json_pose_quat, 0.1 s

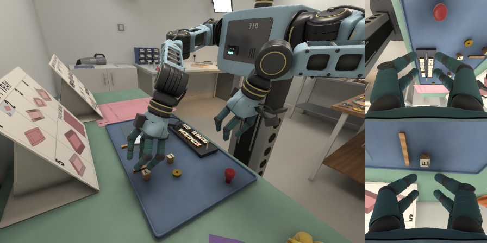R 574 125 84, 41 4 -91, -11 99 0, 30, tips 19 -23 131, 19 23 131, -19 23 131, -19 -23 131. L 322 184 144, 0 -34 -94, 100 0 0, 31, tips 18 23 131, 19 -24 132, -19 -23 131, -19 23 131. Base. Camera 671 471 374, -49 -75 -44, -85 52 6
{"right": {"position": [0.574, 0.125, 0.084], "rotation": [0.211, -0.056, 0.976, 0.010], "gripper": 0.030, "thumb": [0.019, -0.023, 0.131], "index": [0.019, 0.023, 0.131], "middle": [-0.019, 0.023, 0.131], "ring": [-0.019, -0.023, 0.131]}, "left": {"position": [0.322, 0.184, 0.144], "rotation": [0.123, 0.695, 0.697, -0.124], "gripper": 0.031, "thumb": [0.018, 0.023, 0.131], "index": [0.019, -0.024, 0.132], "middle": [-0.019, -0.023, 0.131], "ring": [-0.019, 0.023, 0.131]}, "base": [0.000, 0.000, 0.000]}

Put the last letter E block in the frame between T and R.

{"right": {"position": [0.574, 0.125, 0.068], "rotation": [0.215, -0.055, 0.975, 0.009]}, "left": {"position": [0.322, 0.185, 0.143], "rotation": [0.122, 0.695, 0.698, -0.123], "gripper": 0.030}}
